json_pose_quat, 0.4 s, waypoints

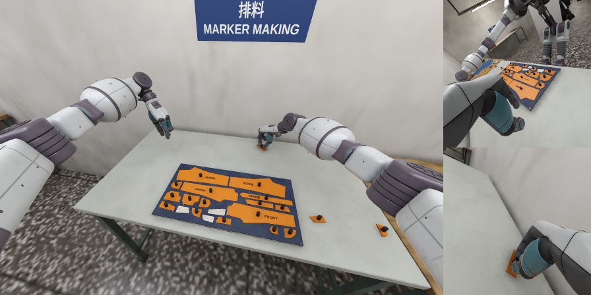R 991 -85 29, 6 6 -100, 70 71 8, 0, tips 22 44 153, 24 74 155, 9 54 90. L 786 423 174, -4 -6 -100, 43 90 -7, 13, tips 21 -35 154, 23 -81 155, 9 -54 92. Base. Camera 220 17 603, 76 15 -63, 20 -98 0
{"right": {"position": [0.991, -0.085, 0.029], "rotation": [0.015, 0.379, 0.925, 0.038], "gripper": 0.000, "thumb": [0.022, 0.044, 0.153], "index": [0.024, 0.074, 0.155], "middle": [0.009, 0.054, 0.090]}, "left": {"position": [0.786, 0.423, 0.174], "rotation": [0.011, -0.219, -0.975, 0.036], "gripper": 0.013, "thumb": [0.021, -0.035, 0.154], "index": [0.023, -0.081, 0.155], "middle": [0.009, -0.054, 0.092]}, "base": [0.000, 0.000, 0.000]}

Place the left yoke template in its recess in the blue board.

{"right": {"position": [0.985, -0.083, 0.048], "rotation": [0.014, 0.375, 0.926, 0.039], "thumb": [0.022, 0.050, 0.152], "index": [0.025, 0.069, 0.153], "middle": [0.009, 0.054, 0.084]}, "left": {"position": [0.785, 0.423, 0.175], "middle": [0.008, -0.054, 0.092]}}
